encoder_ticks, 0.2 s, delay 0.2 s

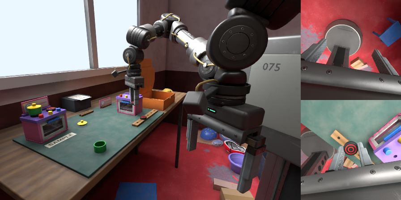R joints 11 120 -16 132 -67 20 -55, 285 -525 911, 0 0 -100, 6 -100 0, 32. L joints 131 -8 -102 122 -53 26 -136, 314 -38 931, 0 0 -100, 0 -100 0, 110. Torso joints 597. Camera 537 125 1122, -44 -85 -28, -89 46 2
2171,3417,1866,3545,1287,2272,1422,32,3541,1962,892,3430,1446,2340,495,110,597

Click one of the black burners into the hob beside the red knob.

2208,3478,1754,3311,1267,2376,901,27,3541,1961,892,3429,1446,2341,495,110,596
